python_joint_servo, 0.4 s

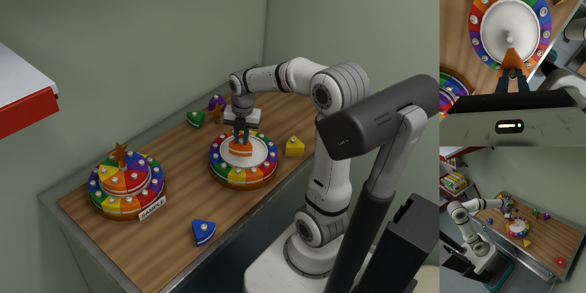R joints 14 1 121 0 58 46, 426 -92 1088, -1 0 -100, -86 -50 1, 18. Torso joints 511. Base. Camera -180 646 1941, 51 -53 -68, -72 -69 0
arm.servo_j([0.242, 0.023, 2.118, -0.006, 1.006, 0.806])
arm.gripper.move(0.018)
torso.move(0.511)
base.move(0.000, 0.000, 0.000)

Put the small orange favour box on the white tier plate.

arm.servo_j([0.244, 0.049, 2.161, -0.005, 0.927, 0.804])
arm.gripper.move(0.015)
